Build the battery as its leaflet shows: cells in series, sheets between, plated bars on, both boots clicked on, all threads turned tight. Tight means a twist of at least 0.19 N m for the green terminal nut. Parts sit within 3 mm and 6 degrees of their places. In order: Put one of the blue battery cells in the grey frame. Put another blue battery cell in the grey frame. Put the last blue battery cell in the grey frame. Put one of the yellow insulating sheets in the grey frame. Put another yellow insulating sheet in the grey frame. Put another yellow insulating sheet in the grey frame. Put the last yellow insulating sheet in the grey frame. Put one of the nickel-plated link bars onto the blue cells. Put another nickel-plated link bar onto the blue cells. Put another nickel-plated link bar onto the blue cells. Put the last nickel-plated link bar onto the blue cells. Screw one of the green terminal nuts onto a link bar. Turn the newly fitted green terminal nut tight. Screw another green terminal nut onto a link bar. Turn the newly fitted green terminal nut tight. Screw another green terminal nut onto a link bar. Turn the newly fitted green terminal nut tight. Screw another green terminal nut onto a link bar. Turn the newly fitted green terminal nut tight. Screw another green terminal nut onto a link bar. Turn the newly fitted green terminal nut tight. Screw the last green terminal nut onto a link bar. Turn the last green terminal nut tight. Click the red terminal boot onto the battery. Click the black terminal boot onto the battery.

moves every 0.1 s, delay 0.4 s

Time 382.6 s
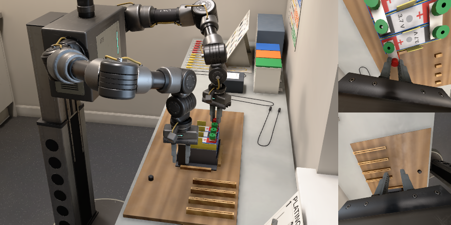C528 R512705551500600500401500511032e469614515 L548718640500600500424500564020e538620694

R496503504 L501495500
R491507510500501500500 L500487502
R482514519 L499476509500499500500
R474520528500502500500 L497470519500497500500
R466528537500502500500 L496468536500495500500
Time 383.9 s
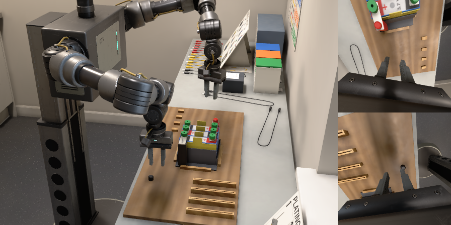C528 R489726575500600500401500516032e478628521 L544702669500600500416501555030e537609722

hold
L500500501
hold
hold
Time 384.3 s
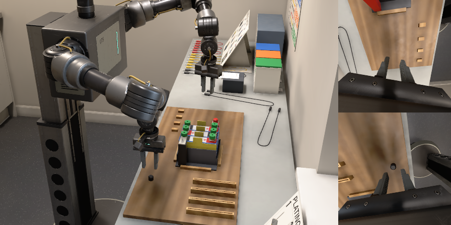C528 R483733581500600500401500517035e483636527 L542705685500600500413500549030e535611739

hold
hold
L500500499
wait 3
R500507498
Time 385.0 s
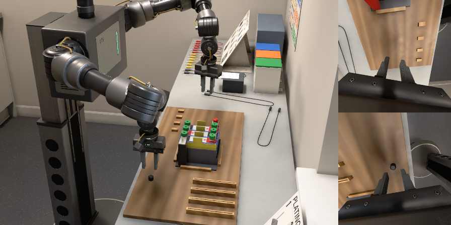C528 R483733581500600500401499517035e483637527 L542706685500600500413500549030e534612741

R501514497499500499500
R501524496
R502528496
R501524497
R500515499
R500506500
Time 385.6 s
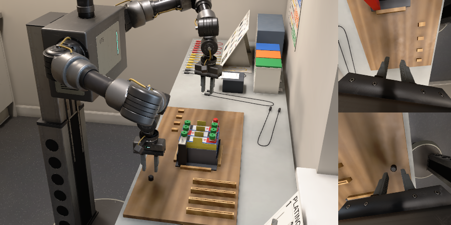C528 R484737581500600500401500517035e483639526 L542706685500600500413500549030e534612740

hold
R500500500
hold
hold
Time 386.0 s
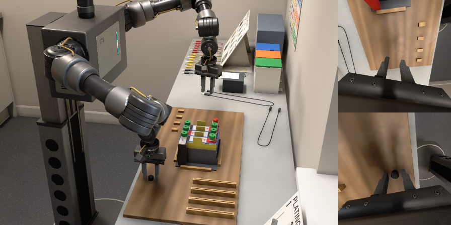C528 R484745580500600500401500517035e481646526 L542706685500600500413500549030e534612740

R500500500500500500466
hold
hold
hold
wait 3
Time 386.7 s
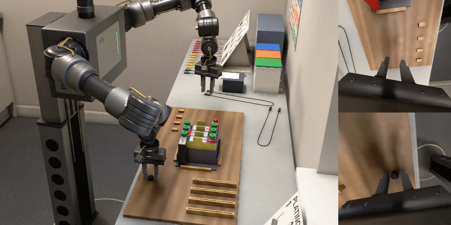C528 R484745580500600500401500517023e481647526 L542706685500600500413500549030e534612740

hold
R500495500
R501489501
R504479503
R508469507e510472507
R517457513e515460512
R525451519
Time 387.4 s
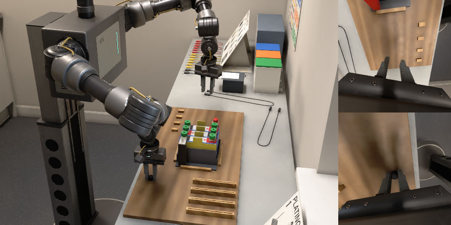C528 R484745580500600500401500517019e481647526 L542706685500600500413500549030e534612740

R534450525
R541454531
R544464533
R542475532
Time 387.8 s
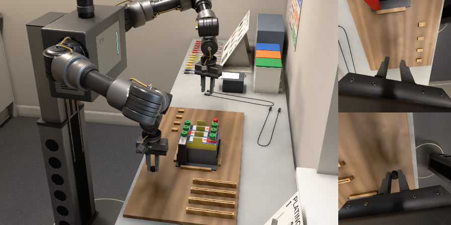C528 R487734582501600500401501517019e484637529 L542705685500600500413500549030e534612740

R535486526e515488530
R527493520e511487524
R516499512e507489518
R508502506e503491509
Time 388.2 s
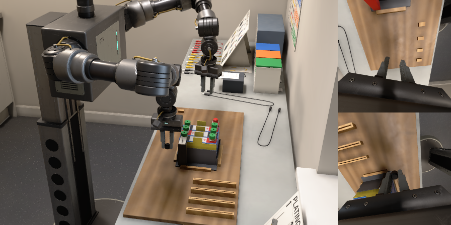C528 R502716593500600499401500517019e492622539 L542706685500600500413500549030e534612740

Re501496503
R501501500
hold
R500501500
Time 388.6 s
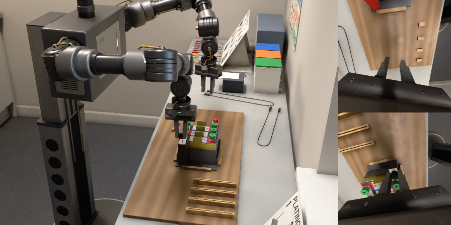C528 R513712602500600499401500517019e496617550 L542706685500600500413500549030e534612740

hold
hold
hold
hold
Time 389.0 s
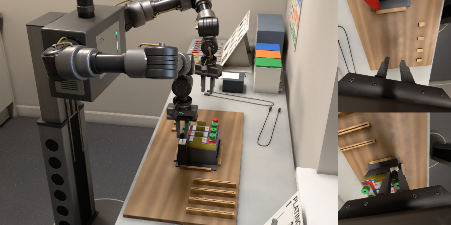C528 R514713602500600500401500517019e497616551 L542706685500600500413500549030e534612740

R500501501
R501503501
R501505501
R500505500
R500505500
R500506500
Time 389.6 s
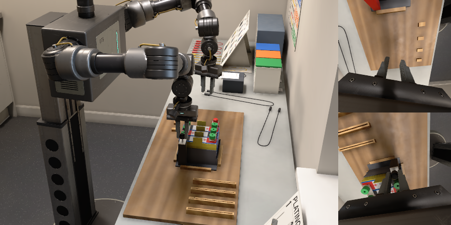C528 R514713602500600499401500517019e497617551 L542706685500600500413500549030e534612740

R500506500
R499506500
R499506500
R500505500
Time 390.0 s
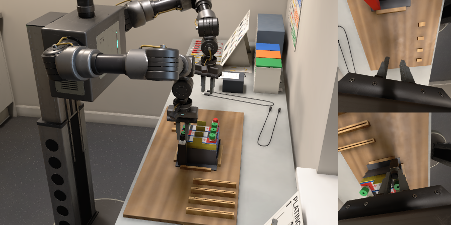C528 R514715603500600499401500517019e497618551 L542706685500600500413500549030e534612740

hold
hold
hold
R500504500
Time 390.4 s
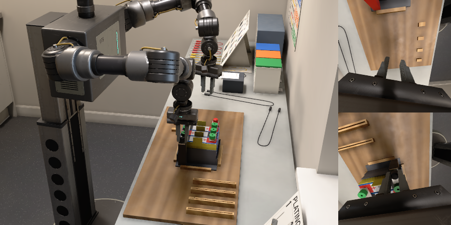C528 R514717603500600499401500517019e498620551 L542706685500600500413500549030e534612740

R500506500
R500507500
R499507500
R500508500
R500509500
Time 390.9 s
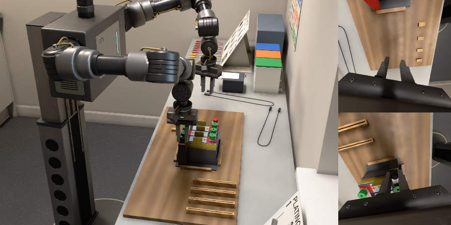C528 R514717603500600499401500517019e498620551 L542706685500600500413500549030e534612740

hold
hold
R499506500
R499502500
R499500500
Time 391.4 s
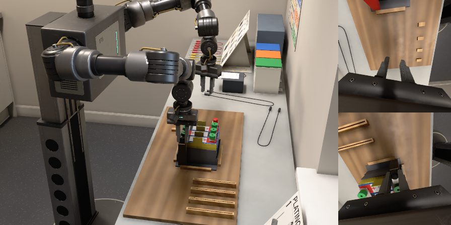C528 R514718603501600499401501517019e498620552 L542705685500600500413500549030e534612740

R499498500 L500499500
R499497500
hold
hold
R499499500
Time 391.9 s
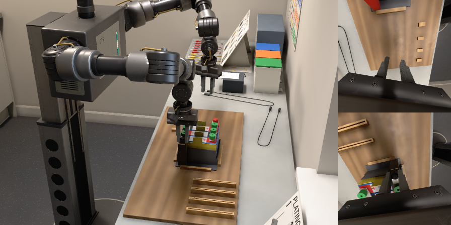C528 R514718603500600500401500517019e498620551 L542706685500600500413500549030e534612740

hold
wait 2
R500500500
hold
hold
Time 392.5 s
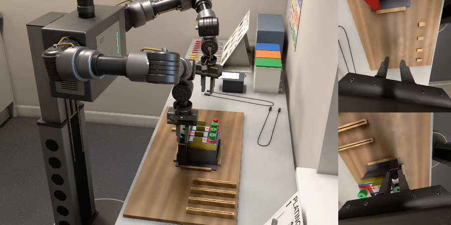C528 R514718603500600500401500517019e498620551 L542705685500600500413500549030e534611741

hold
R499500500500500500511
hold
hold
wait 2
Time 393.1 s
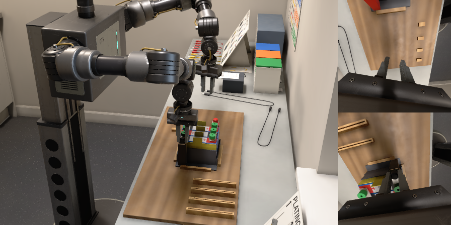C528 R514718603500600500401500517019e498620551 L542705685500600500413500549030e534612740

hold
R501494499
R501487497
R501479489
R501476479
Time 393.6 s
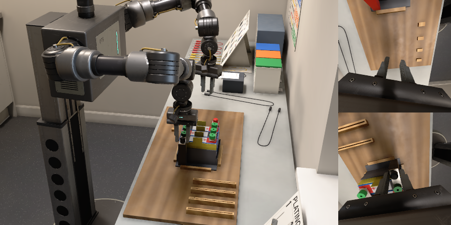C528 R514718603500600500401500517030e498620551 L542705685500600500413500549030e534612740

R504476463
R506480448
R508485434e468487455
R508491429e466491456
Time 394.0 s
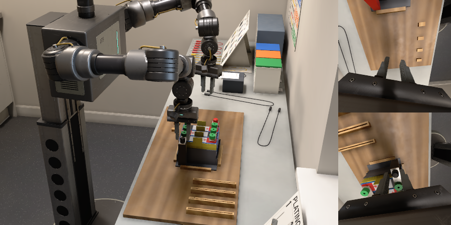C528 R514713601500600499401500517030e496617550 L542706685500600500413500549030e534612740

R507496434e469496463
R506500443e475499472
R505502459500500500500e483503481
R504502474e490502489
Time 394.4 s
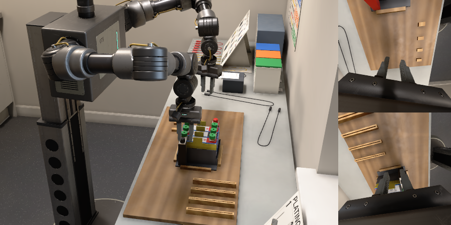C528 R516705583500600500401500517030e487611536 L542705685500600500413500549030e534612741

R502502488
hold
hold
hold
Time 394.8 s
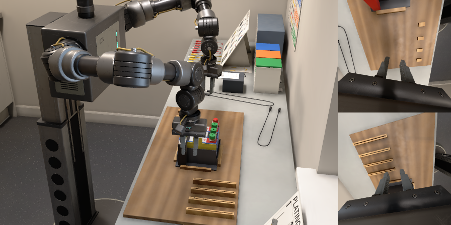C528 R519705560500600500401500517030e477611524 L542705685500600500413500549030e534611741

hold
hold
hold
hold
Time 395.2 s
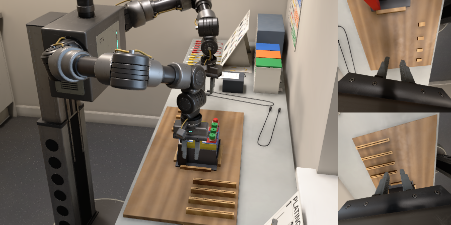C528 R520705557500600500401500517030e476611522 L542705685500600500413500549030e534612740

hold
hold
hold
hold
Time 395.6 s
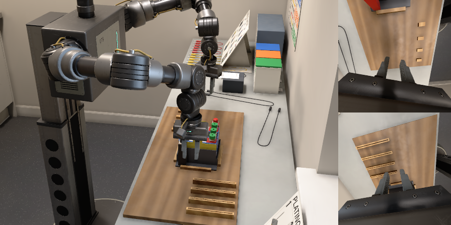C528 R520705557500600500401500517030e476611522 L542705685500600500413500549030e534612740

hold
hold
hold
hold
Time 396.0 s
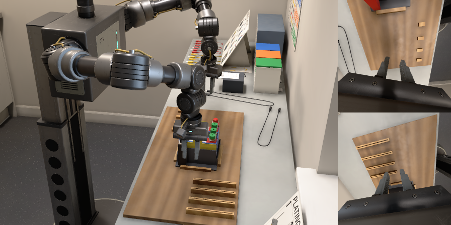C528 R520705557500600500401500517030e476611522 L542705685500600500413500549030e534612740

done
